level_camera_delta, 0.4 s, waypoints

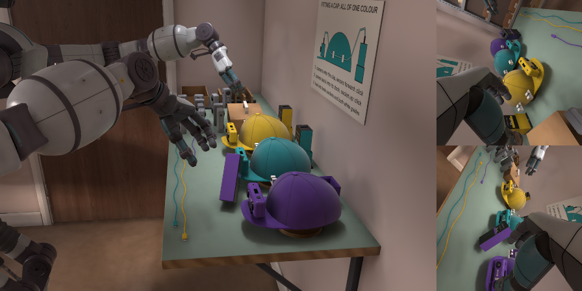R -47 364 831, 50 85 -19, 33 2 94, 79, tips 22 10 154, 30 109 155, 6 109 154. L 74 368 1472, 55 83 7, -12 -1 99, 73, tips 21 -11 153, 30 -104 155, 6 -105 155. Base. Camera 573, 0 39 92, 100 0 0

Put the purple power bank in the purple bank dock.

R492535599499521494505t500495500i500501499m500501500 L358472552498502513499t500500500i500500500m500500500 B500500500
